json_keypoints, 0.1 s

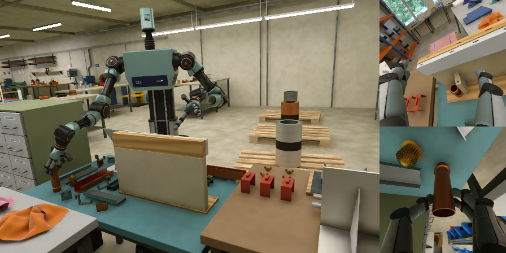R 550 -443 119, -5 -46 -88, 99 -10 0, 32, tips 0 -25 145, 12 24 147, -12 24 147. L 535 287 366, 91 -14 -39, -34 -79 -52, 126, tips 0 75 145, 12 -74 147, -12 -74 147. Base. Camera 1694 485 614, -96 -15 -23, -14 99 -6
{"right": {"points": [555.9, -387.3, 225.0, 524.2, -440.3, 118.9, 575.4, -445.7, 118.8], "thumb": [0.0, -24.7, 144.9], "index": [11.5, 23.5, 146.6], "middle": [-11.5, 24.2, 146.6]}, "left": {"points": [426.2, 304.2, 412.3, 510.3, 229.8, 327.9, 560.5, 344.5, 403.2], "thumb": [0.0, 75.1, 145.5], "index": [11.5, -74.1, 146.5], "middle": [-11.5, -74.1, 146.5]}, "base": [0.0, 0.0, 0.000]}

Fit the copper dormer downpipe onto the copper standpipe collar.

{"right": {"points": [556.0, -387.3, 226.6, 531.5, -441.1, 120.6, 568.3, -445.0, 120.5], "thumb": [0.0, -0.1, 134.8], "index": [11.5, 2.7, 139.6], "middle": [-11.5, 3.3, 139.6]}, "left": {"points": [426.0, 304.2, 412.4, 510.1, 229.9, 327.9, 560.3, 344.6, 403.2]}, "base": [0.0, 0.2, 0.000]}
